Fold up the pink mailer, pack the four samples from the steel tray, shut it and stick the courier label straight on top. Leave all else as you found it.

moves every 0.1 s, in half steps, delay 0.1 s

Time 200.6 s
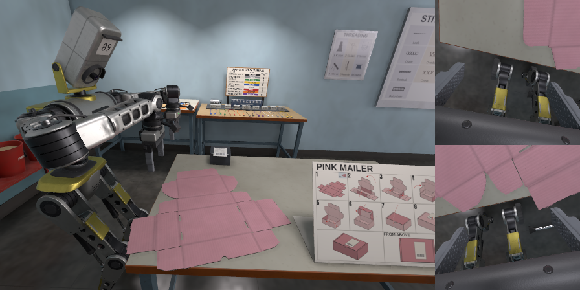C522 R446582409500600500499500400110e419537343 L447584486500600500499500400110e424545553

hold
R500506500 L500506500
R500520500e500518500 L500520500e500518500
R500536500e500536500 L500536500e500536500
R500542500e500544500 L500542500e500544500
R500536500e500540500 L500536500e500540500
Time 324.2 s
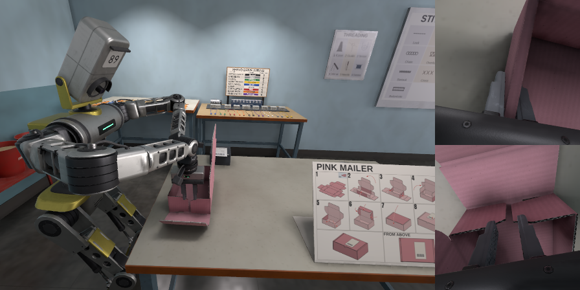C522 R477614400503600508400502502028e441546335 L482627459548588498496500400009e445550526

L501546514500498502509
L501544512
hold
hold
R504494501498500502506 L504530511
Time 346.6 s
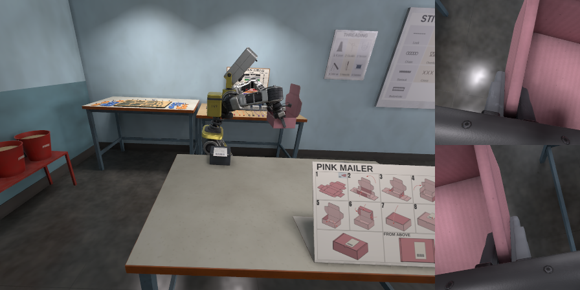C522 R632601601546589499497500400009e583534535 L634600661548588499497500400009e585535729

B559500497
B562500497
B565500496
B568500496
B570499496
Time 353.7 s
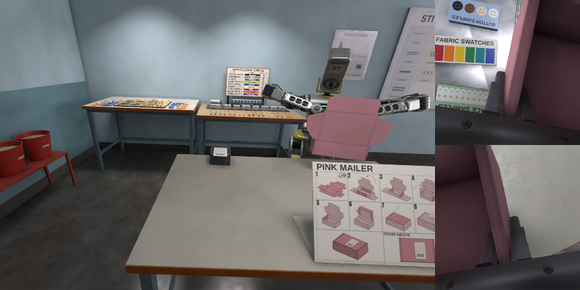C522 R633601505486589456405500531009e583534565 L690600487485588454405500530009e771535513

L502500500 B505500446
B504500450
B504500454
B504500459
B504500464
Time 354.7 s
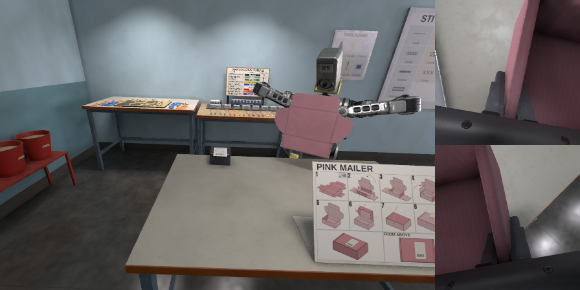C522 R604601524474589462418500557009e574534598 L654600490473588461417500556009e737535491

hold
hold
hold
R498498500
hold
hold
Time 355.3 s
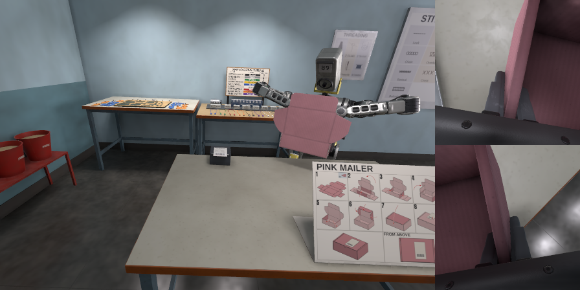C522 R604601524473589462418500558009e574534599 L653600490472588461418500557009e735535490

R502532479498500500500 L503532485502498500500
R501566459498498500500 L507566468502496498500
R503580448 L508582460
R502574451498498502500 L508578460502498500500
R503568458 L507570466502498500500
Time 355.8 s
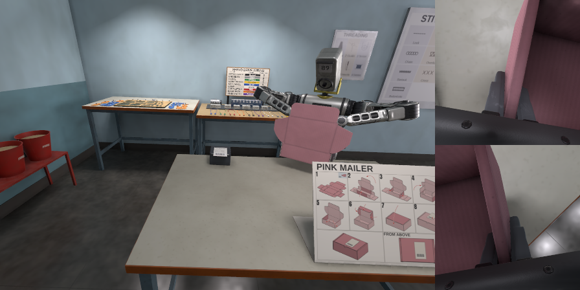C522 R604614516474589462417500556009e576540592 L654613483474588461417500555009e735541489

R501562467 L504562472
R500550480 L503552485502498500500
R500538490498500500521 L501540494500500500521
R499520496 L500522500
R500506498
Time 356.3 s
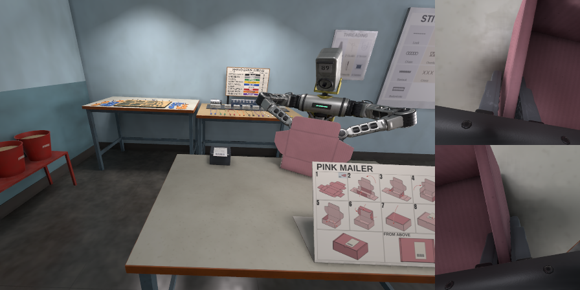C522 R604628510475589461416500554009e579549584 L655627477474588460416500555030e734550487

hold
L502506500
hold
R501498506 L504496501
R513460522 L514460519e513474503
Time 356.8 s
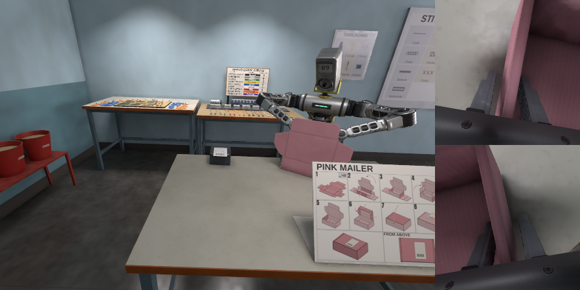C522 R604627509475589461416500555030e579550584 L655627478474588461416500555030e734550487

R523414540 L526418535500498500540e532450507
R519392551 L540400536500498500540
R501400555e485440556 L552414522500498500536
R471412557e480448578 L563440499504492501500
R447422560500502500520 L572466483509482504500
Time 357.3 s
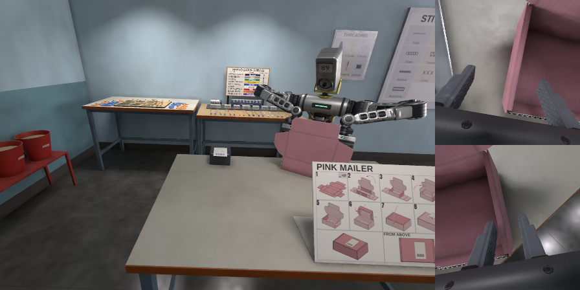C522 R607605521475588460416500555030e576538593 L665607484474588461416499554084e745540490

R440440556498516490500 L567490480519462510500
R446456546498534480500 L559506479528442515500
R458472535498552470500 L555514482532434514500
R469482529496564464500 L554514482529432512500e538510514
R473486526494568462500 L552514485529430510500
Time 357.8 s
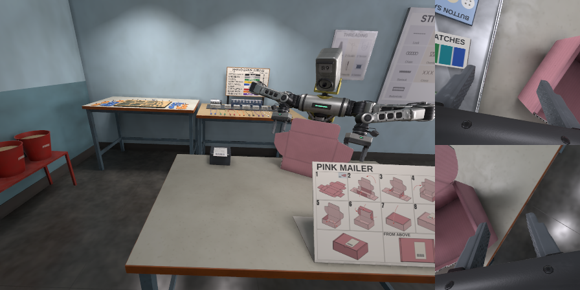C522 R593592534479591465438515577050e570534614 L682606479480593470402482509084e763544495

R473486526496568464500 L552514485526430509500
R473488526499570465500 L552516485526430507500
R474486524501570467500e499498525 L552516483524430505500
R475488526504570469500 L552516485523428501500
R475486526504572471500 L550514485520428500500
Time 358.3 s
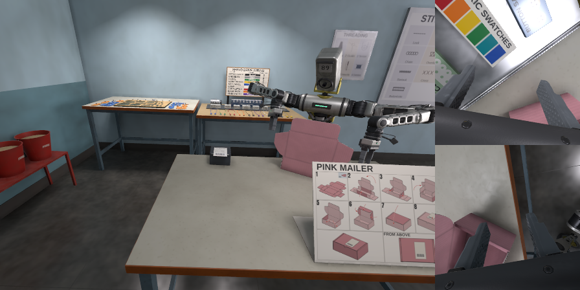C522 R586588540490596474504527596050e569536623 L696610475489598483421481442084e771547499

R475488526504572472500 L550514483520428498500
R473486526506572472500 L552514485520428498500
R474486524509574474500 L552514485518428496500e512500510
R474486524511574475500e502494512 L548514486515432493500
R475488526511572477500e502492512 L529508490507458494500
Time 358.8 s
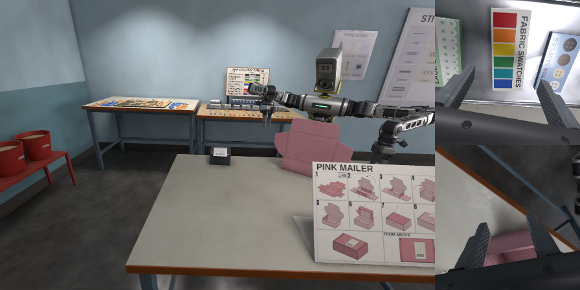C522 R579585547501599483570512570050e569537628 L710614471498600498476497403084e776549501

R473488526514572479500e502494510 L510502498502486498500
R473488526516574480500e501496506 L502500500
R476488523515570483500e501498504
R486492513510542490500e501498504
R495498505503514497500
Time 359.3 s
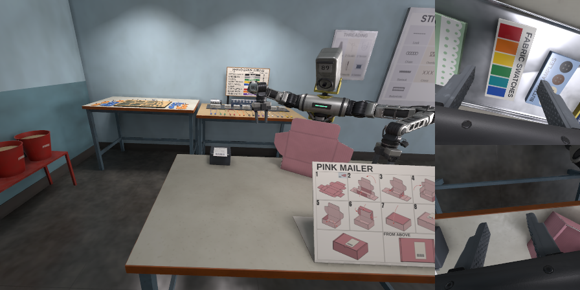C522 R573582554511599492599490512050e569536630 L712615470500600500488500401084e776549502

hold
hold
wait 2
L500500502
R500500502 L501498504
hold
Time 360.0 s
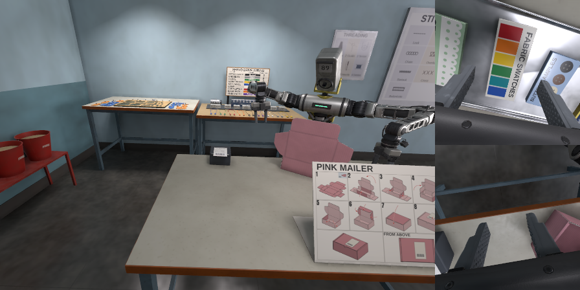C522 R572581554511599492599490510050e569536630 L712615470500600500488500401084e776549502

hold
hold
L500540498500500500494
L502574498
L502576500
L500554500
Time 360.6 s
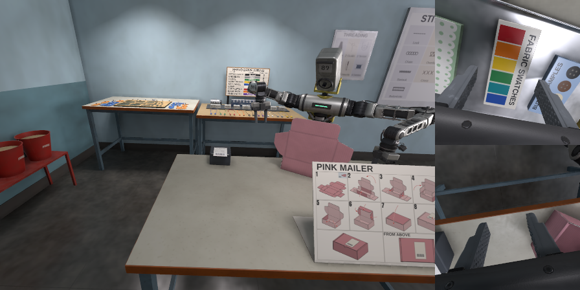C522 R572581555511599492599490510050e569536631 L713623470500600500488500401078e776551501

L500528500
L500508500500500500466
hold
hold
hold
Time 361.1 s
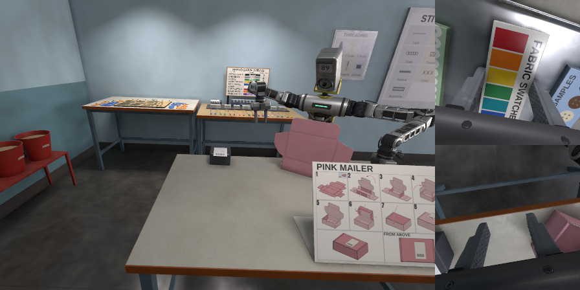C522 R572581555511599492599490510050e569536631 L713630470500600500488500401057e774552500

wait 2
L498492500
L484454503500502500500
L467418509500504500500
L437414520500512500500
R500500500 L408432528500520500500
L392444531500524500500
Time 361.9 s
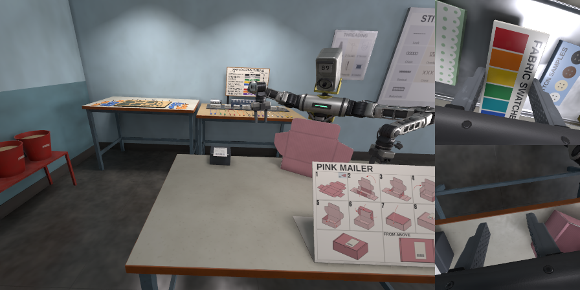C522 R573581555511599492599490510050e569536630 L705616472500600500484500401057e771549499

L387452534500524500500e407462467
L383464537500522500500e396466471
L379478538500518500500e391472478
L377490538500516502500
L377496538500516502500
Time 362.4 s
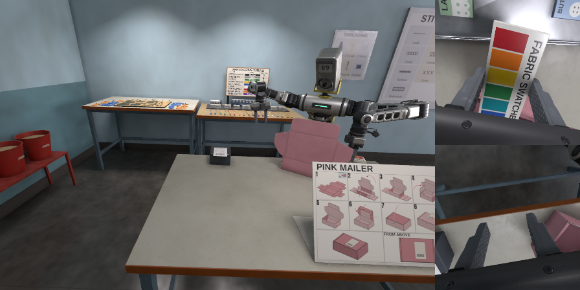C522 R573581555511599492599490510050e569536630 L674605482501600500463500407057e745540490

L378500540500516502500
L376500541500516502500
L375500539500516500500
L385500537498516500500e387502534
L429500523
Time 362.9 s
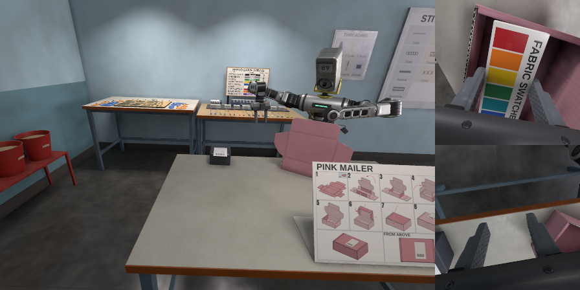C522 R573581555511599492599490510050e569536630 L640605493501600500450501413057e712540492

L477500505
L499500496500500502500
hold
L500506498
L502542498
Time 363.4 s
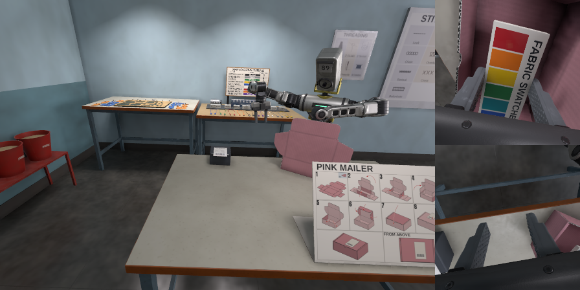C522 R573581554511599492599490510050e569536630 L631605496500600500446500416057e703540495

L501580496
L499596496
L499590496500500502500
L500570500
L500548500
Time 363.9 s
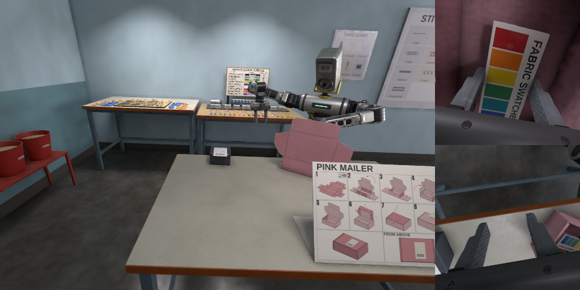C522 R572581555511599492599490510050e569536631 L631624495500600500446500416057e701550494

L500522500
L500506500500500500511
hold
L500500500
hold
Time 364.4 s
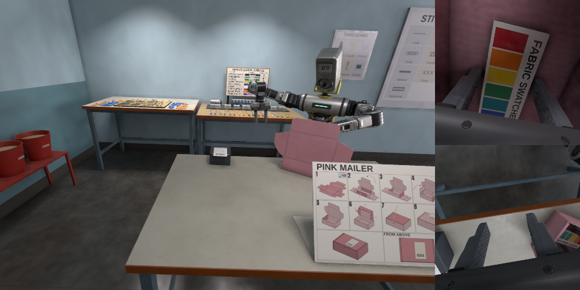C522 R573581555511599492599490510050e569536631 L631630495499600500446500416068e700554494

L500492500
L500448500
L502402500500500500513
L516394501500498500500
L539412500
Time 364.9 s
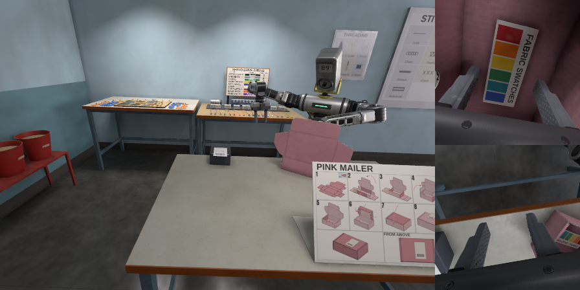C522 R573581555511599492599490510050e569536630 L632616495499600500446500416081e702548494

L571442499500492500500
L598470502502488500500e596468480
L615486502502488498500
L621492503502488498500
L625496502500486500500
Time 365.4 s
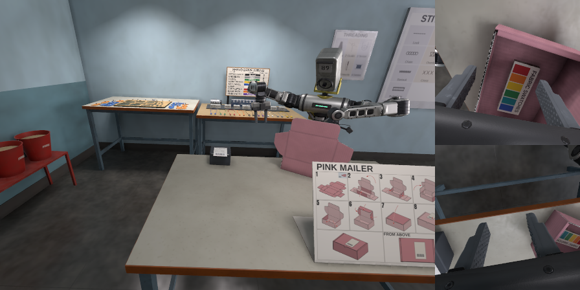C522 R573581555511599492599490510050e569536630 L655605495499600500454500411081e723538490

L625498502500486500500
L623508502502486498500
L621518503502486498500
L619530503502484498500e616528537
L617538504502482498500
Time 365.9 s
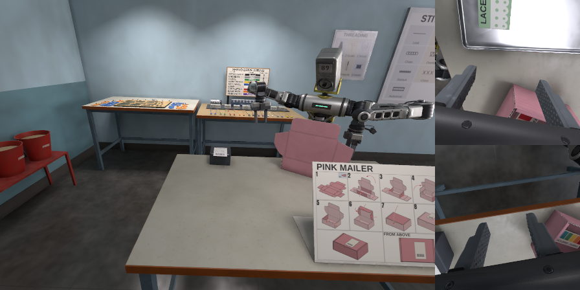C522 R573581555511599492599490510050e569536631 L688607496499600500466500406081e757541493

L617542504500480498500
L610540505500482498500
L568526504
hold
L502502500
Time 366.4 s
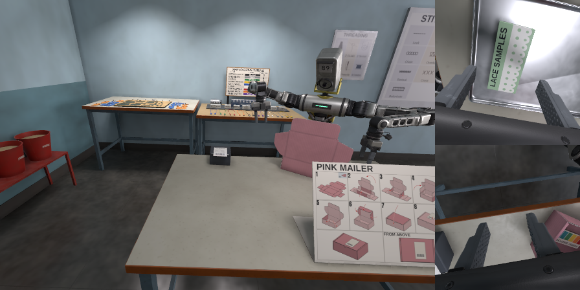C522 R573581555511599492599490510050e569536630 L713615497499600500478500402081e784552508

L500500500
L500506500500498500493
L502538498
L503570495
L503572497
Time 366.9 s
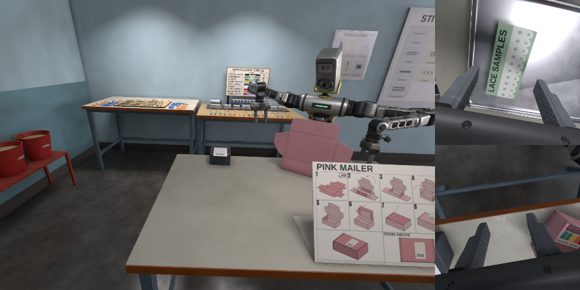C522 R573581555511599492599490510050e569536630 L713621497500600500479500402074e784553508

L502554500
L500528500
L500508500500500500467
hold
hold
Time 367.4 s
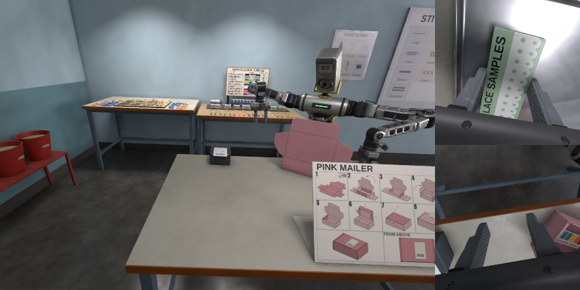C522 R573581555511599492599490510050e569536630 L714630497500600500479500402053e782555506

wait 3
L498492498
L485452499500502500500
L469412498500506500500e485472489
L442406498500514500500e456456468
L416420497500522500500
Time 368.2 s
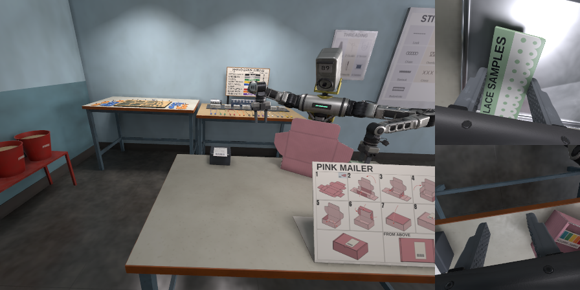C522 R573581554511599492599490510050e569536630 L710621496500600500477500403053e781552505

L397438497502522500500
L385454498500520500500
L379476499500516500500
L375490498500512502500e371474470
L373498498500512502500e375480481
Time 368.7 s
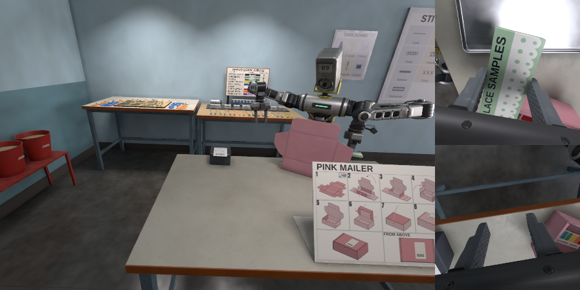C522 R573581555511599492599490510050e569536630 L683605496501600500460501409053e753540492

L372500496498512502500
R500500500 L371502497498510502500
L371502497500510502500
L372502496500510502500
L381500497498510502500
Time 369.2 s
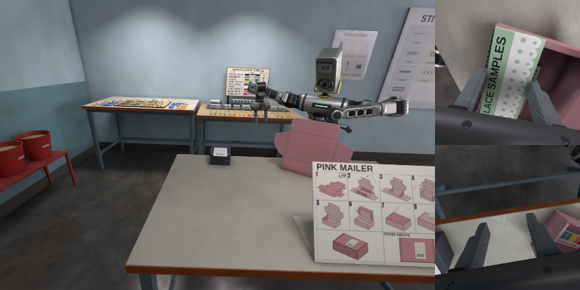C522 R573581554511599492599490510050e569536630 L648605495501600501450501413053e718539491

L426500497
hold
L501502494
hold
L500508498
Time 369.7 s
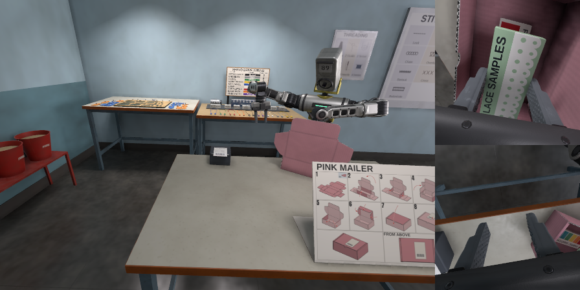C522 R573581554511599492599490510050e569536630 L631605495499600500446500416053e703541495

L500538500
L502572500
L502584500
L500578500e490532500
L500558500
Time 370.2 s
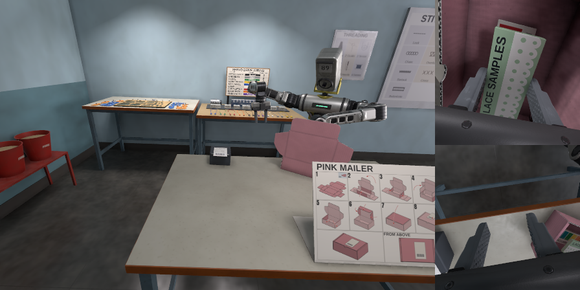C522 R573581554511599492599490510050e569536630 L631618495500600501446500416053e702547494

L500538500
L500520500
L500506500500500500512
hold
hold
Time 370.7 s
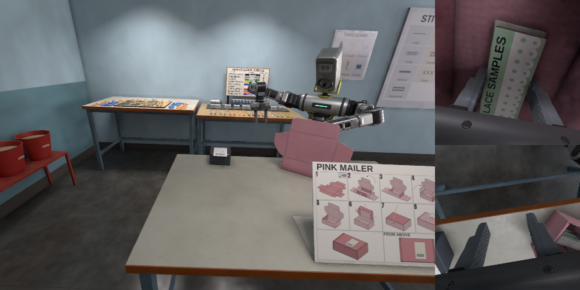C522 R573581554511599492599490510050e569536630 L631627495500600500446500416055e700551494

hold
L500492498
L502448498
L505404497500500500516
L527402490500498500500
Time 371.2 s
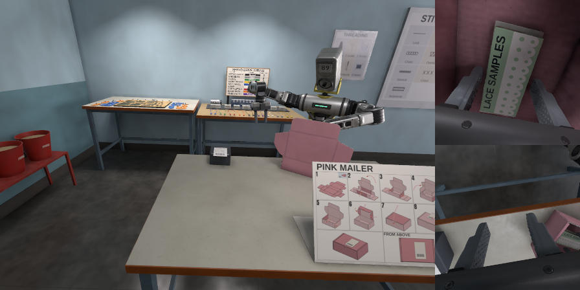C522 R572581554511599492599490510050e569536630 L631622495500600500446500416065e701549494

L553428479500494500500
L581458466500488500500
L603478458502486498500
L615490453502486498500
L614494451500484500500e613494492
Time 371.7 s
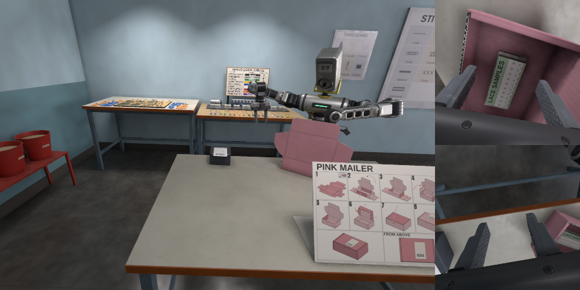C522 R573581555511599492599490510050e569536630 L648605488499600500453500412081e720540490

L611500446500484500500e604498500
L606508441502486498500
L600520430502486498500
L594528423500486498500
L592530421500486498500
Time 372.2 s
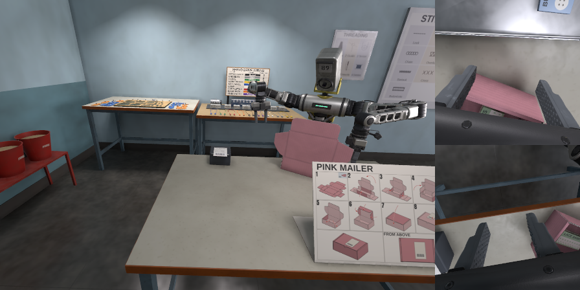C522 R573581555511599492599490510050e569536630 L677606472499600501466500406081e747541490

L591530419500486500500
L591532419500488500500e539516510
L584530425500488500500
L552516454
L519506484
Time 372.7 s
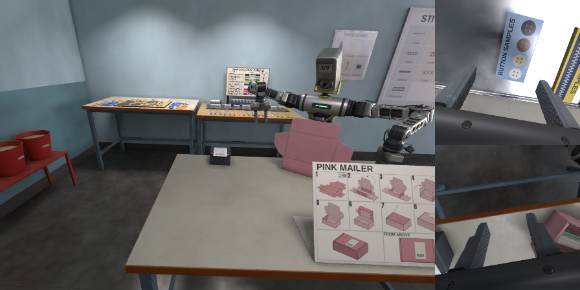C522 R573581554511599492599490510050e569536630 L702615451499600501477501403081e759547493

L500500498498500498500
hold
hold
L500538500500502500494
L502574500
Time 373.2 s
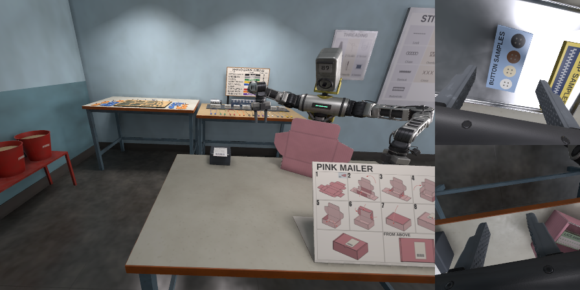C522 R573581554511599492599490510050e569536630 L704615449500600500478500402081e760548493

L502574500500502500500
L500552500
L500528502
L500510502500500500466
L500500500
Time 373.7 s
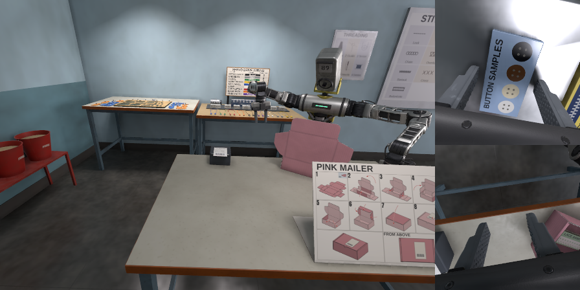C522 R573581554511599492599490510050e569536630 L704630449500600500477500403075e758553492

hold
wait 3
L498492502
L488454511500502500500
L474418524500504500500
L449416548500508500500e494464501
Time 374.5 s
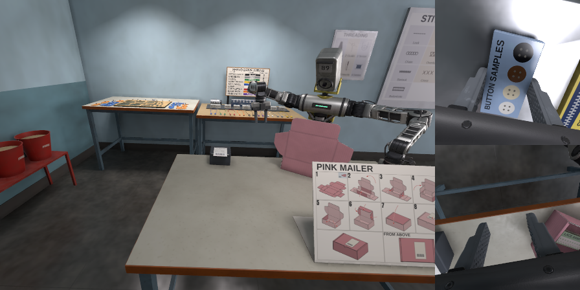C522 R573581554511599492599490510050e569536630 L703627450500600500476500403053e759552492

L427434569500514500500e479466496
L415448581502516500500e461468492
L409454583502516500500
L402462578500516500500
L395474571500516500500
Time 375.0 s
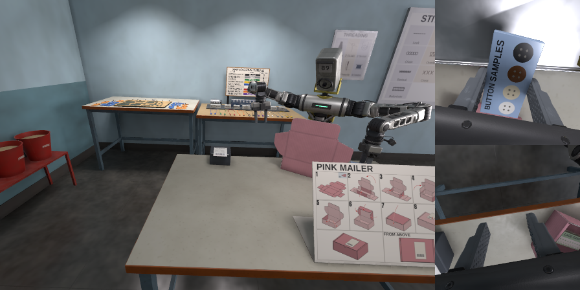C522 R573581555511599492599490510050e569536630 L684609468500600500465500406053e752543491

L387488565502514500500
L381496558500512502500e389490497
L379498554500512502500e385492506
L379500554500512502500e385494516
L379500554500512502500e383504525
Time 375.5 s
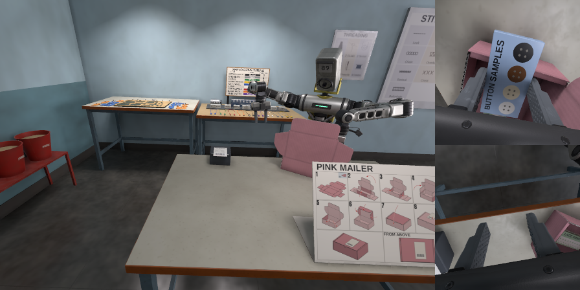C522 R573581554511599492599490510050e569536630 L653605485500600501453501412053e724539489

L386500551498512500500e391508533
L429500531
hold
L502498498500500502500
L502500498
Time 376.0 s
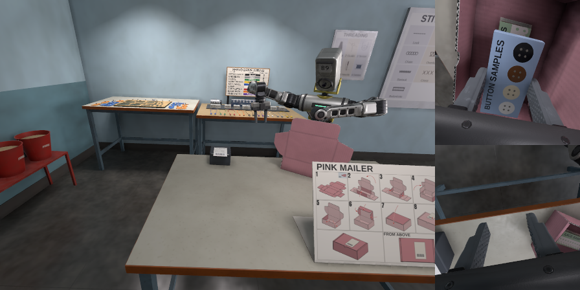C522 R572581555511599492599490510050e569536630 L631605495500600500447500415053e702540495

hold
L500508500
L502550500
L502592500
L500590500
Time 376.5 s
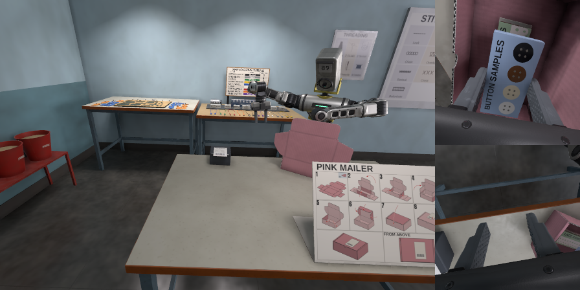C522 R573581555511599492599490510050e569536630 L631609495500600500446500416053e702542495

L498562498
L500532500
L500510500500500502512
L500500500
hold
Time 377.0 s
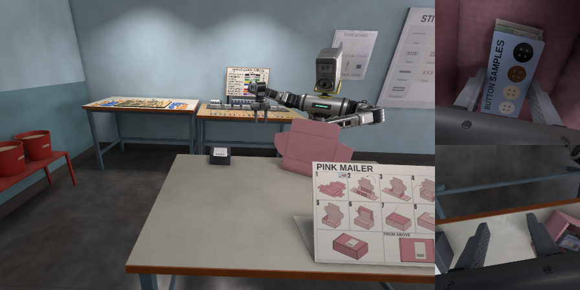C522 R573581554511599492599490510050e569536630 L631624495500600500446500416064e701550494

hold
L502492500
L505450497
L513408493500500500506
L541410483500494500500
